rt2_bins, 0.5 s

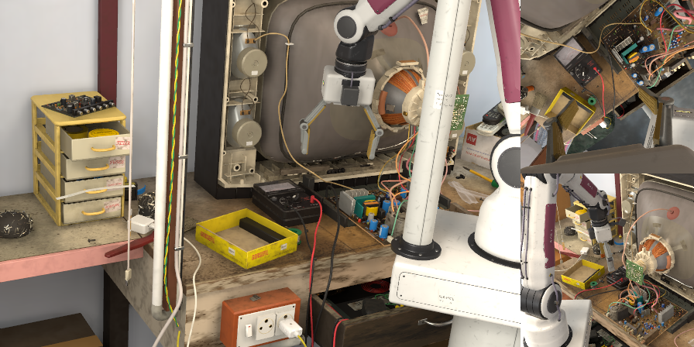R 203 372 945, 8 5 -100, 31 -95 -2, 127. Camera -1488 104 1556, 90 23 -37, 27 -96 7

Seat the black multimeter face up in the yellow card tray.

0 149 174 79 132 110 188 41
